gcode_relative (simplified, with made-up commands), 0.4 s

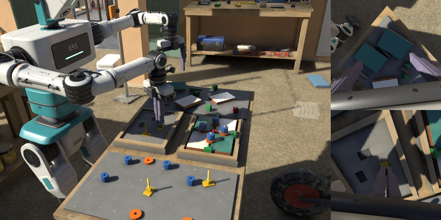R 487 53 59, 0 -1 -100, 92 -38 0, 4. L 376 411 126, 0 0 -100, 50 87 0, 128. Camera 969 -827 659, -40 78 -48, 90 44 -4

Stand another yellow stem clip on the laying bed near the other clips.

T1 G91 G1 X0.0 Y0.1 Z3.5 A0.0 B0.0 C0.0 S18.0
